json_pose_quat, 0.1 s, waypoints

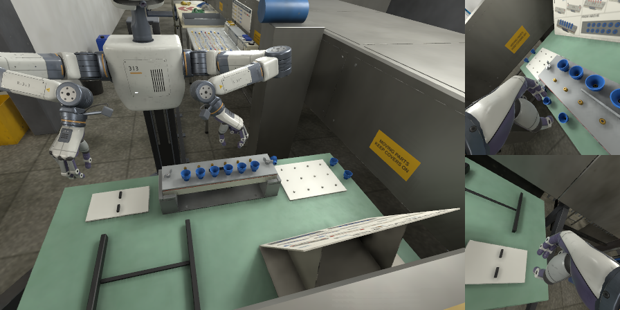R 486 -208 166, -1 1 -100, 92 -38 -1, 26, tips 15 27 125, 24 67 125, 6 68 125, -10 40 66, -21 39 60. L 427 282 159, 1 1 -100, -27 -96 -1, 43, tips 14 -18 125, 24 -76 125, 7 -76 126, -10 -41 66, -21 -39 60. Base. Camera 1085 97 690, -73 21 -65, 24 97 5
{"right": {"position": [0.486, -0.208, 0.166], "rotation": [0.005, -0.831, -0.556, 0.002], "gripper": 0.026, "thumb": [0.015, 0.027, 0.125], "index": [0.024, 0.067, 0.125], "middle": [0.006, 0.068, 0.125], "ring": [-0.010, 0.040, 0.066], "little": [-0.021, 0.039, 0.060]}, "left": {"position": [0.427, 0.282, 0.159], "rotation": [0.003, -0.991, 0.134, -0.003], "gripper": 0.043, "thumb": [0.014, -0.018, 0.125], "index": [0.024, -0.076, 0.125], "middle": [0.007, -0.076, 0.126], "ring": [-0.010, -0.041, 0.066], "little": [-0.021, -0.039, 0.060]}, "base": [0.000, 0.000, 0.000]}

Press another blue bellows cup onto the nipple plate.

{"right": {"position": [0.486, -0.207, 0.166], "thumb": [0.015, 0.025, 0.125], "ring": [-0.010, 0.041, 0.065], "little": [-0.021, 0.040, 0.060]}, "left": {"position": [0.416, 0.277, 0.088], "rotation": [-0.001, -0.995, 0.101, 0.000], "thumb": [0.014, -0.018, 0.124], "middle": [0.006, -0.076, 0.125], "ring": [-0.010, -0.041, 0.065]}, "base": [0.000, 0.000, 0.001]}
